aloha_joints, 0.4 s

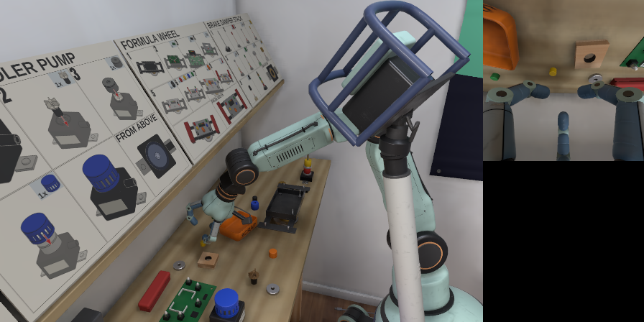R joints -44 5 98 -29 41 -25, 469 342 76, 46 20 -87, 5 97 25, 47, tips 0 -31 133, 27 16 133, -27 16 132. Torso joints 26. Base. Camera -172 880 691, 60 -67 -43, -76 -65 -4
[-0.773, 0.089, 1.707, -0.498, 0.713, -0.443, 0.33, 0.000, -0.031, 0.133, 0.027, 0.016, 0.133, -0.027, 0.016, 0.132, 0.026, 0.000, 0.000, 0.000]

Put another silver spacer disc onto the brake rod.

[-0.842, 0.288, 1.499, -0.468, 0.810, -0.416, 0.33, 0.000, -0.032, 0.133, 0.027, 0.016, 0.133, -0.028, 0.016, 0.132, 0.026, 0.000, 0.000, 0.000]
